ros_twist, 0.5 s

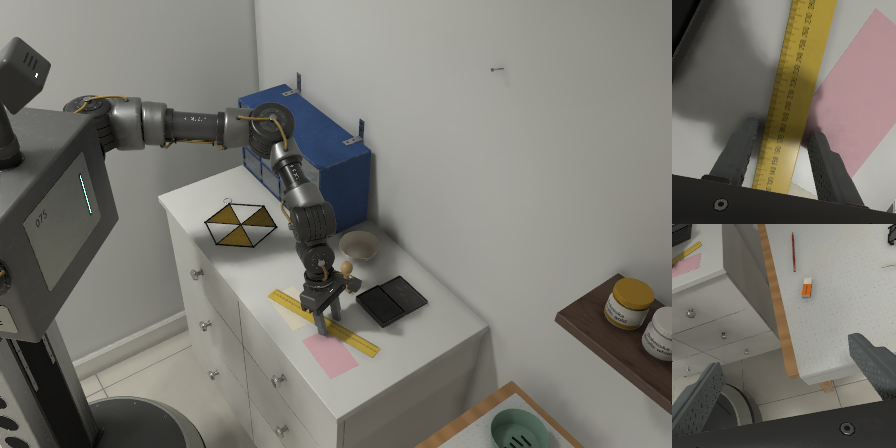R 492 -498 202, 49 57 -66, 68 -72 -12, 110. L 605 170 14, 19 -10 -98, -44 -90 0, 46. Camera 756 -822 1191, -11 75 -65, 99 16 2

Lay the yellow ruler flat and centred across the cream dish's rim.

right_twist: {linear: {x: 0.000, y: 0.000, z: 0.000}, angular: {x: 0.00, y: 0.00, z: 0.00}}
right_gripper: {position: 0.110}
left_twist: {linear: {x: 0.001, y: -0.001, z: -0.001}, angular: {x: 0.00, y: 0.01, z: 0.01}}
left_gripper: {position: 0.000}
